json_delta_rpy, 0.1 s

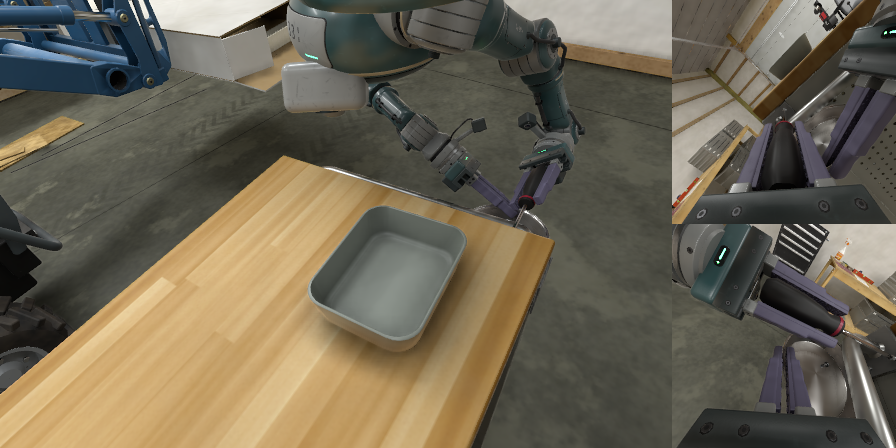R -100 269 843, -28 82 -50, 80 49 35, 5. L -83 307 903, 92 40 1, 32 -72 -62, 32. Camera 419 609 1395, -30 -66 -69, -84 53 -14

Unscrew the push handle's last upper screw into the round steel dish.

{"right": {"grip": 0.01}, "left": {"position": {"x": -0.9, "y": 0.4, "z": -0.1}, "rotation": {"roll": 8.9, "pitch": 3.6, "yaw": 0.2}, "grip": 0.00}}
